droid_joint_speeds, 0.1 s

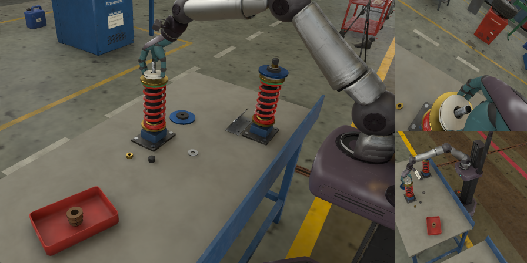R joints -2 51 -12 55 23 46 -12, 757 8 1017, -12 13 -98, 99 0 -12, 60, tips 16 8 125, 24 83 125, 6 83 125, -10 43 56, -22 42 51. Torso joints 695. Base. Camera 65 869 1502, 42 -72 -55, -84 -54 7

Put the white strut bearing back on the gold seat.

[0.01, 0.01, 0.01, 0.01, 0.00, -0.01, -0.01, 0.53, 0.000, 0.000, 0.000, 0.000, 0.000, 0.000, 0.000, 0.000, 0.000, 0.000, 0.000, 0.000, 0.000, 0.000, 0.000, -0.001, 0.000, 0.000, 0.00]
